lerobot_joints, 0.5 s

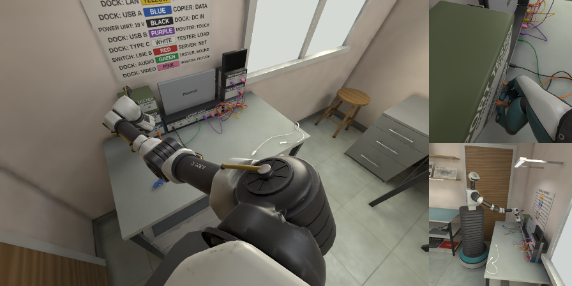R joints 55 7 36 -17 -74 128, 678 -375 916, 60 15 -79, -39 -81 -45, 1, tips 13 35 106, 19 57 109, 6 46 63, -10 43 56, -22 42 51. Torso joints 396. Base. Head -56 48. Camera 40 -68 1496, 36 -55 -75, -83 -56 1
{"j1.pos": 54.6, "j2.pos": 6.9, "j3.pos": 36.0, "j4.pos": -16.8, "j5.pos": -73.9, "j6.pos": 128.1, "grip.pos": 1, "thumb_x.pos": 13.4, "thumb_y.pos": 35.2, "thumb_z.pos": 105.8, "index_x.pos": 18.7, "index_y.pos": 57.1, "index_z.pos": 108.8, "middle_x.pos": 6.3, "middle_y.pos": 45.5, "middle_z.pos": 62.6, "ring_x.pos": -10.3, "ring_y.pos": 43.2, "ring_z.pos": 56.0, "little_x.pos": -22.0, "little_y.pos": 41.6, "little_z.pos": 51.2, "t1.pos": 396.3, "forward.pos": 0.0, "left.pos": 0.0, "turn_left.pos": 0.0, "pan.pos": -56.0, "tilt.pos": 48.2}

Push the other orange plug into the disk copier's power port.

{"j1.pos": 50.6, "j2.pos": 6.4, "j3.pos": 43.5, "j4.pos": -16.6, "j5.pos": -77.2, "j6.pos": 127.8, "grip.pos": 8, "thumb_x.pos": 13.5, "thumb_y.pos": 30.6, "thumb_z.pos": 106.9, "index_x.pos": 18.7, "index_y.pos": 61.2, "index_z.pos": 108.9, "middle_x.pos": 6.3, "middle_y.pos": 45.6, "middle_z.pos": 62.6, "ring_x.pos": -10.7, "ring_y.pos": 42.8, "ring_z.pos": 55.3, "little_x.pos": -21.6, "little_y.pos": 41.5, "little_z.pos": 51.3, "t1.pos": 396.3, "forward.pos": 0.4, "left.pos": -0.1, "turn_left.pos": 0.0, "pan.pos": -56.0, "tilt.pos": 48.2}
